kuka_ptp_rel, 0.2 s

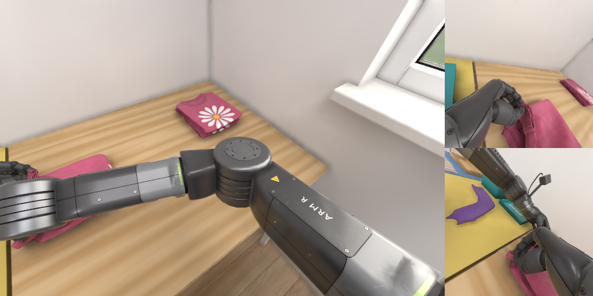R joints 88 -20 -88 79 -134 54 -124, 372 354 53, -2 25 -97, 57 80 19, 0, tips 15 43 122, 21 56 126, 4 55 124, -13 51 122, -28 53 110. L joints 73 85 -84 88 163 -31 -12, 529 408 53, 19 -87 -46, -96 -26 9, 0, tips 16 -45 122, 21 -59 125, 4 -56 124, -12 -54 122, -28 -56 109. Torso joints 178. Base. Camera 163 -11 479, 67 -15 -73, -18 -98 3

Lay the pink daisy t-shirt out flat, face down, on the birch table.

L: SET_thumb({thumb_x -1.5, thumb_y 18.8, thumb_z 6.0})
L: SET_index({index_x 0.4, index_y -8.0, index_z 3.2})
L: SET_middle({middle_x -0.2, middle_y -6.9, middle_z 2.3})
L: SET_ring({ring_x 0.0, ring_y -6.1, ring_z 0.0})
L: SET_little({little_x 0.0, little_y -6.0, little_z 0.0})
